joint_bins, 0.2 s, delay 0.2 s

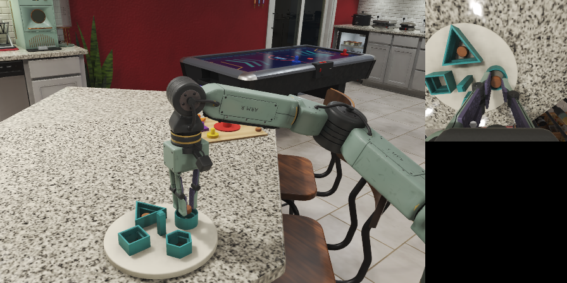R joints 90 106 -79 84 -74 103 -105, 607 -395 71, 0 1 -100, -98 -21 0, 21. Torso joints 619. Base. Camera 817 282 514, -34 -86 -38, -93 36 2

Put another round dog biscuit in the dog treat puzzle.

128 128 128 128 128 128 128 41 128 128 128 128
